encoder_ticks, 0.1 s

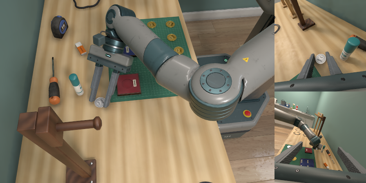R joints 54 47 -31 122 -80 52 -25, 570 -87 1113, 28 94 -21, 95 -24 20, 128. L joints 77 33 -89 96 -140 109 118, 713 317 817, 35 61 -70, 87 -50 0, 40. Torso joints 607. Camera 629 650 1431, -6 -50 -87, -99 11 0
2659,2586,1701,3437,1143,2635,1759,128,2925,2420,1034,3135,450,3287,3395,40,607

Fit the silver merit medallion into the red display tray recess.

2660,2586,1701,3436,1143,2635,1760,128,2923,2420,1033,3134,449,3287,3395,28,606
